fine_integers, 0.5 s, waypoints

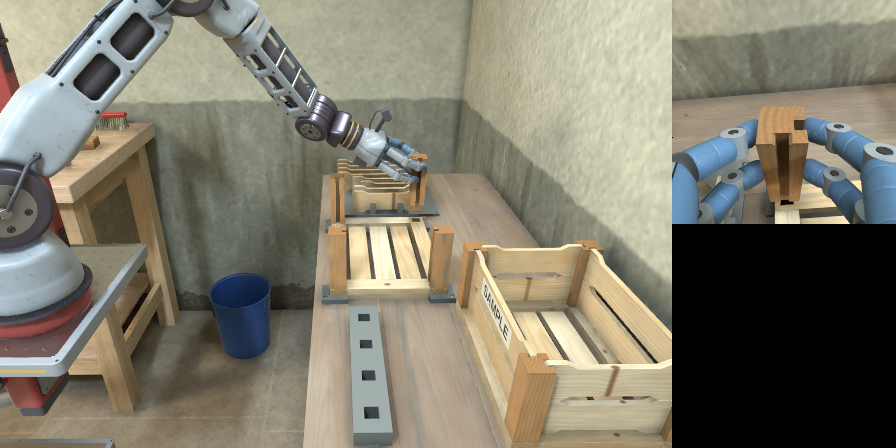R 969 369 149, 88 0 -47, -3 -100 -5, 26, tips 18 -22 146, 18 20 146, -18 20 146, -18 -22 146. Base. Camera 798 -627 522, -1 89 -46, 100 0 -1
96894,36927,14891,-26723,783,-16023,2630,1820,-2182,14581,1842,2048,14570,-1842,2033,14613,-1842,-2191,14591,0,0,0

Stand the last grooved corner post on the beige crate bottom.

96938,37500,13011,-26749,-85,-16149,1157,1820,-1182,14281,1842,748,14170,-1842,433,14113,-1842,-591,14091,-2,4,-1
